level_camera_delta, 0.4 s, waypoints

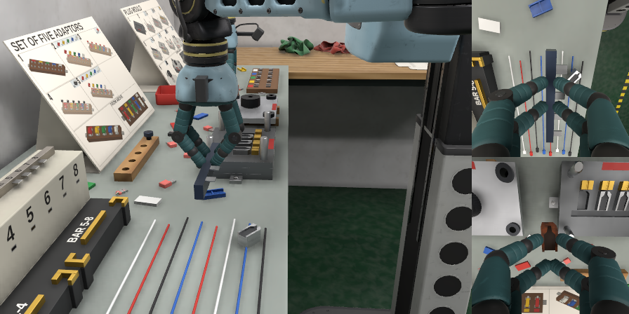R -34 257 1046, -2 100 -1, -8 -1 -100, 14, tips 18 -16 130, 19 14 130, -19 5 127, -19 -6 127. L -43 257 626, 0 100 0, 99 0 -11, 5, tips 18 11 130, 19 -10 130, -19 -10 130, -19 11 130. Base. Camera 392, -1 39 92, 100 2 0

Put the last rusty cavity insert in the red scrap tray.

R450500607501496502486t500514495i499478489m500489494r500511494 L500499500500500500495t500477488i501537472m501538470r501462470 B500500500
